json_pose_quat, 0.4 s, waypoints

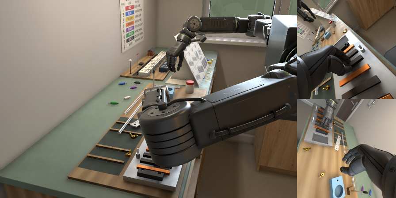R 455 -329 173, 0 0 -100, 57 82 0, 16, tips 12 25 104, 20 53 105, 5 54 105, -8 33 56, -18 33 49. L 409 2 39, -2 1 -100, -3 100 1, 8, tips 13 -29 104, 20 -50 105, 5 -50 105, -9 -36 47, -18 -35 43. Base. Camera 248 750 514, 27 -87 -41, -96 -30 0
{"right": {"position": [0.455, -0.329, 0.173], "rotation": [0.001, -0.301, -0.953, 0.000], "gripper": 0.016, "thumb": [0.012, 0.025, 0.104], "index": [0.020, 0.053, 0.105], "middle": [0.005, 0.054, 0.105], "ring": [-0.008, 0.033, 0.056], "little": [-0.018, 0.033, 0.049]}, "left": {"position": [0.409, 0.002, 0.039], "rotation": [0.009, 0.017, -1.000, -0.004], "gripper": 0.008, "thumb": [0.013, -0.029, 0.104], "index": [0.020, -0.050, 0.105], "middle": [0.005, -0.050, 0.105], "ring": [-0.009, -0.036, 0.047], "little": [-0.018, -0.035, 0.043]}, "base": [0.000, 0.000, 0.000]}

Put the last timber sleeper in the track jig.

{"right": {"position": [0.455, -0.329, 0.172], "gripper": 0.015, "ring": [-0.009, 0.033, 0.056], "little": [-0.018, 0.034, 0.049]}, "left": {"gripper": 0.014, "thumb": [0.013, -0.026, 0.105], "index": [0.020, -0.053, 0.106], "middle": [0.005, -0.054, 0.105], "little": [-0.018, -0.035, 0.042]}}
